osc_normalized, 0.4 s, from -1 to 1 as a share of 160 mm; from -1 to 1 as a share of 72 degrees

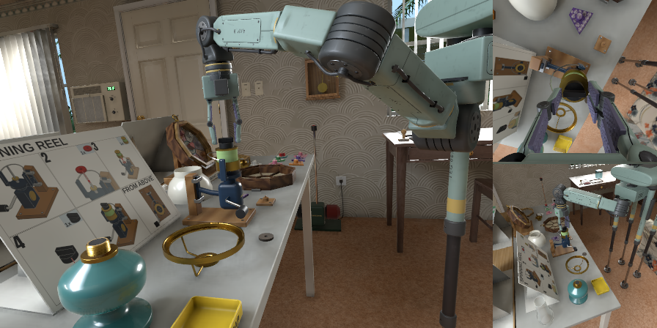R 729 -63 223, -1 0 -100, -99 -13 1, 45. Camera 653 715 306, 4 -98 -20, -100 -2 -8

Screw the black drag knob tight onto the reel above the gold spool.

[0.001, -0.003, 0.018, 0.002, -0.001, 0.669, 0.25]
